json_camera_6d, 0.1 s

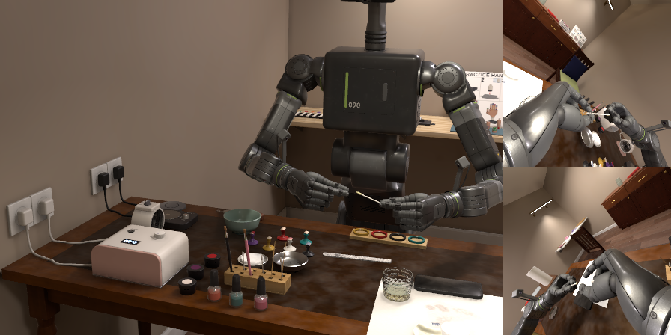R 218 56 1430, 97 20 -11, -16 27 -95, 5, tips 15 33 124, 16 61 125, 6 43 74, -10 40 66, -21 39 59. L 316 86 1411, -96 -5 29, 29 -26 92, 0, tips 15 -39 124, 16 -55 125, 6 -44 69, -10 -41 62, -21 -40 56. Base. Camera 662, 0 -96 -28
{"right": {"position": [0.218, 0.056, 1.430], "rotation": [0.157, -0.941, -0.299, -0.164, 0.273, -0.948], "gripper": 0.005, "thumb": [0.015, 0.033, 0.124], "index": [0.016, 0.061, 0.125], "middle": [0.006, 0.043, 0.074], "ring": [-0.010, 0.040, 0.066], "little": [-0.021, 0.039, 0.059]}, "left": {"position": [0.316, 0.086, 1.411], "rotation": [-0.029, -0.963, -0.267, 0.292, -0.264, 0.919], "gripper": 0.000, "thumb": [0.015, -0.039, 0.124], "index": [0.016, -0.055, 0.125], "middle": [0.006, -0.044, 0.069], "ring": [-0.010, -0.041, 0.062], "little": [-0.021, -0.040, 0.056]}, "base": [0.000, 0.000, 0.000]}

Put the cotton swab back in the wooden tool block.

{"right": {"position": [0.236, 0.056, 1.428], "rotation": [0.197, -0.933, -0.300, -0.163, 0.271, -0.949], "gripper": 0.004, "thumb": [0.015, 0.033, 0.124], "index": [0.015, 0.061, 0.125], "middle": [0.006, 0.043, 0.073], "ring": [-0.010, 0.040, 0.066], "little": [-0.021, 0.039, 0.059]}, "left": {"position": [0.316, 0.086, 1.411], "rotation": [-0.029, -0.963, -0.268, 0.292, -0.264, 0.919], "gripper": 0.000, "thumb": [0.015, -0.042, 0.123], "index": [0.016, -0.053, 0.124], "middle": [0.006, -0.043, 0.069], "ring": [-0.010, -0.041, 0.062], "little": [-0.021, -0.040, 0.056]}, "base": [0.000, 0.000, 0.000]}
